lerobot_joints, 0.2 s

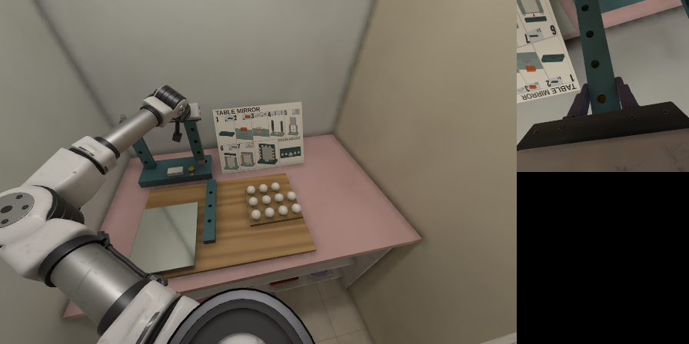R joints -57 100 86 90 111 52 139, 953 110 296, 77 -1 -64, 2 100 1, 45. Torso joints 667. Base. Head -12 44. Camera 250 -16 662, 70 -14 -70, -20 -98 0
{"j1.pos": -57.2, "j2.pos": 99.8, "j3.pos": 86.5, "j4.pos": 89.5, "j5.pos": 111.1, "j6.pos": 52.4, "j7.pos": 138.6, "grip.pos": 41, "t1.pos": 666.9, "forward.pos": 0.0, "left.pos": 0.0, "turn_left.pos": 0.0, "pan.pos": -11.7, "tilt.pos": 44.5}

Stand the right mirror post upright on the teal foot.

{"j1.pos": -53.2, "j2.pos": 98.9, "j3.pos": 87.5, "j4.pos": 83.3, "j5.pos": 110.7, "j6.pos": 51.0, "j7.pos": 141.4, "grip.pos": 32, "t1.pos": 667.0, "forward.pos": 0.1, "left.pos": 0.0, "turn_left.pos": 0.0, "pan.pos": -11.7, "tilt.pos": 44.5}
